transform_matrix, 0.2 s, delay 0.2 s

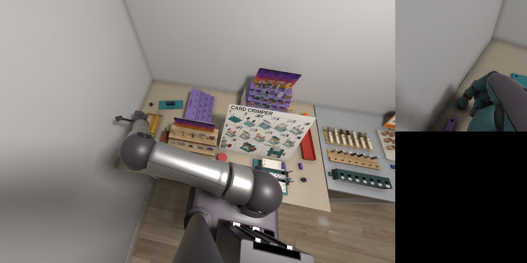R 366 638 69, -9 49 -87, 98 18 0, 30, tips 15 16 124, 15 78 125, 6 43 75, -10 40 66, -21 39 60. Base. Camera 1 169 879, 42 8 -90, 19 -98 0
matrix: -0.153 0.984 -0.088 0.366 0.852 0.177 0.492 0.638 0.500 0.000 -0.866 0.069; gripper: 0.030; thumb: 0.015 0.016 0.124; index: 0.015 0.078 0.125; middle: 0.006 0.043 0.075; ring: -0.010 0.040 0.066; little: -0.021 0.039 0.060
base: 0.000 0.000 0.000

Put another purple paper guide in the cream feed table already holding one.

matrix: -0.120 0.990 -0.069 0.366 0.858 0.138 0.495 0.649 0.499 0.000 -0.866 0.022; thumb: 0.015 0.015 0.124; little: -0.022 0.039 0.059
